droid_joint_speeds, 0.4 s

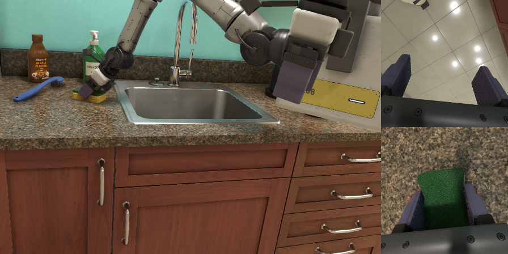R joints -7 125 -69 106 5 -21 -18, 192 -789 991, 23 -61 -76, -94 -35 -1, 56. L joints 109 18 -88 84 -72 91 -16, 538 8 1235, 3 -14 -99, -99 -10 -2, 94. Torso joints 370. Base. Camera 1067 137 1342, -82 -46 -34, -52 85 10

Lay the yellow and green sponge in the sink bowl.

[-0.28, 0.07, 0.31, 0.09, 0.23, -0.10, -0.04, 0.43, 0.00, 0.00, 0.00, -0.01, 0.00, 0.00, 0.00, 0.00, 0.000, 0.000, 0.000, 0.000]
